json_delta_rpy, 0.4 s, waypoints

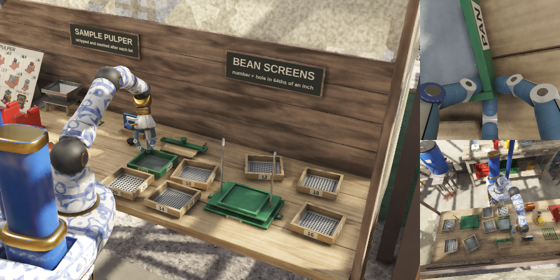R 590 -43 826, -29 -18 -94, 78 53 -34, 12, tips 0 -15 145, 12 7 145, -12 7 145. Base. Camera -1124 -730 1859, 86 21 -47, 25 -97 3

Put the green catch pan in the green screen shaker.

{"arm": {"position": {"x": 0.0, "y": 0.0, "z": 8.6}, "rotation": {"roll": -0.3, "pitch": 0.4, "yaw": 0.0}, "grip": 0.00, "thumb": {"thumb_x": 0.0, "thumb_y": 9.7, "thumb_z": -4.8}, "index": {"index_x": -12.4, "index_y": -7.2, "index_z": -7.3}, "middle": {"middle_x": 12.3, "middle_y": -7.2, "middle_z": -7.3}}, "base": {"forward": 0.2, "left": 0.1, "turn_left": 0.0}}
